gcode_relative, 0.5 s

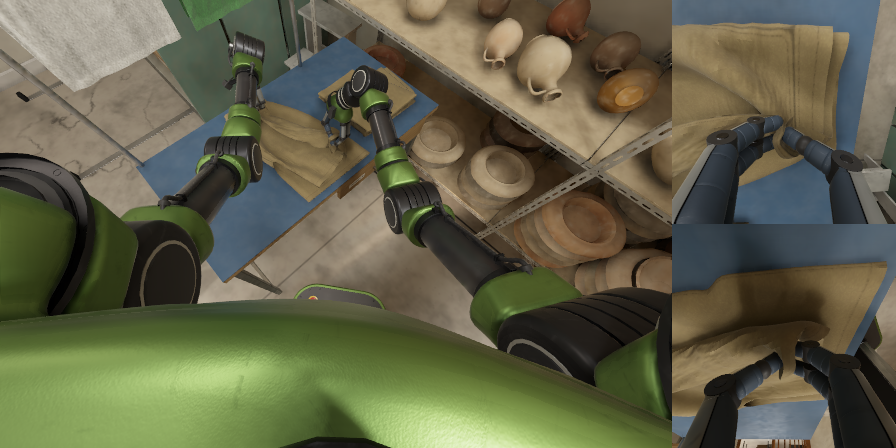R 647 110 860, -20 15 -97, -53 -85 -2, 0, tips 0 -7 141, 12 8 145, -12 9 144. L 752 409 858, -5 4 -100, 70 71 -1, 0, tips 0 6 141, 12 -10 145, -12 -10 145. Base. Camera 90 11 1549, 35 6 -94, 16 -99 0

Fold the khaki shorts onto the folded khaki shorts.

T1 G91 G1 X8.8 Y-9.4 Z-2.5 A0.8 B2.3 C-1.7 S0.0
T2 G91 G1 X10.5 Y-8.7 Z-2.1 A-0.2 B0.6 C-2.7 S0.0
